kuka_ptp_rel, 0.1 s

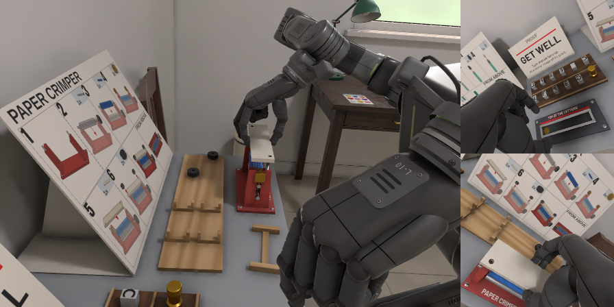R joints 123 29 -88 123 -105 93 -87, 449 -45 130, -1 0 -100, 100 1 -1, 39, tips 15 20 124, 24 74 125, 6 74 125, -10 43 56, -22 42 51. L joints 111 86 -62 121 82 -95 44, 424 403 188, 0 0 -100, -98 -22 0, 26, tips 15 -19 124, 15 -75 125, 6 -44 74, -10 -40 66, -21 -39 59. Torso joints 148. Base. Camera 522 616 423, -2 -89 -45, -100 -1 7

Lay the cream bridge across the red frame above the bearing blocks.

R: PTP_REL {A1 -0.34, A2 0.18, A3 -0.11, A4 0.10, A5 -0.41, A6 -0.20, A7 0.64}
R: GRIP(24.0)
L: GRIP(25.2)
